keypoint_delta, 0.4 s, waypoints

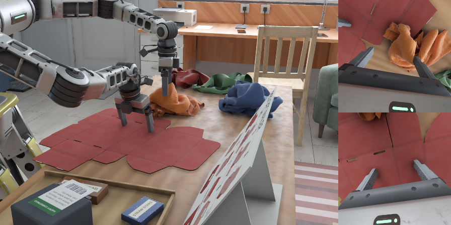R -107 517 1237, 13 97 22, 86 0 -51, 100. L -5 422 1375, 1 100 2, 11 -2 99, 110. Base. Camera 534, 0 35 93, 100 -1 0

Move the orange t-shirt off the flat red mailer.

R500509499497500503505500498 L500539495519502490477497498
